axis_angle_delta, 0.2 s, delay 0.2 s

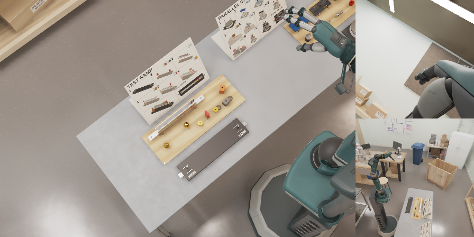R 346 31 1262, 84 9 -54, 55 -5 84, 96, tips 15 -12 123, 21 106 124, 4 106 125. Base. Camera 140 635 2363, 26 -20 -95, -77 -63 -8

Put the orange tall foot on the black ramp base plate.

position: 0.0 0.0 0.0
base: -0.3 0.0 1.2
